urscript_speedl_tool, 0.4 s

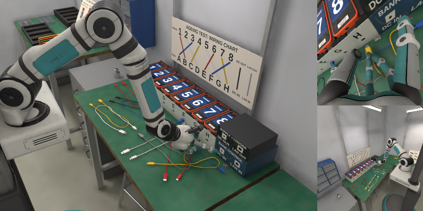R 145 812 900, 61 69 40, -58 73 -37, 2, tips 0 -6 143, 93 -30 144, 8 6 145, -8 6 145, -99 -32 140. Base. Camera 861, -1 57 82, 100 1 0

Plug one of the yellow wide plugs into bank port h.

speedl(in_tool([-0.002, -0.017, 0.022, 0.27, -0.05, -0.05]), a=5)
rq_move(255)
set_thumb([0.000, 0.000, 0.000])
set_index([0.000, 0.000, 0.000])
set_middle([0.000, 0.000, 0.000])
set_ring([0.000, 0.000, 0.000])
set_little([0.000, 0.000, 0.000])
set_base([0.000, 0.000, 0.000])
